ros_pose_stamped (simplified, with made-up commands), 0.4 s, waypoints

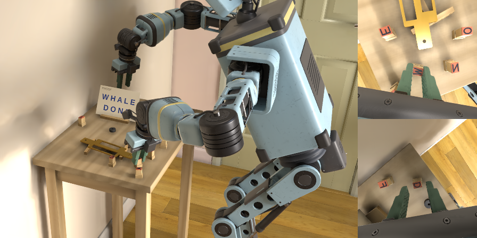R 606 -65 68, 16 -8 -98, -43 -90 1, 34. L 357 380 31, 25 -17 -95, -56 -83 0, 18. Base. Camera -129 1587 863, 25 -85 -46, -95 -31 5
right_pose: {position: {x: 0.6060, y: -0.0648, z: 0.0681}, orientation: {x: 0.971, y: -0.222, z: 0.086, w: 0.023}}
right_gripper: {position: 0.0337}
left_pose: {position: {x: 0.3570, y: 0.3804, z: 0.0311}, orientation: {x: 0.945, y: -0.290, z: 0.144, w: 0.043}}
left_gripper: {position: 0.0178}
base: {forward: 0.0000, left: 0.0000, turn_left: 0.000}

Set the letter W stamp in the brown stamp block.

right_pose: {position: {x: 0.6062, y: -0.0649, z: 0.0678}, orientation: {x: 0.971, y: -0.222, z: 0.086, w: 0.023}}
left_pose: {position: {x: 0.3570, y: 0.3794, z: 0.0658}, orientation: {x: 0.945, y: -0.290, z: 0.144, w: 0.043}}
left_gripper: {position: 0.0118}
base: {forward: 0.0000, left: 0.0002, turn_left: 0.000}
